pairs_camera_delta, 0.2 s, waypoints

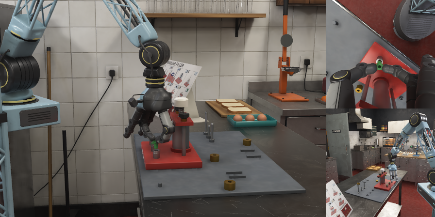R -25 103 1357, 0 98 20, -65 -15 75, 11, tips 0 -21 158, 30 114 166, 0 14 160, -30 112 167. Base. Camera 465, 0 -98 -20

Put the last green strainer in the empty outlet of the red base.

position x=+0 y=+4 z=+2 grip=-11 thumb thumb_x=+0 thumb_y=+4 thumb_z=-2 index index_x=+0 index_y=+0 index_z=+0 middle middle_x=+0 middle_y=-5 middle_z=-3 ring ring_x=+0 ring_y=+2 ring_z=-1 | base forward=+0 left=+0 turn_left=+0.0
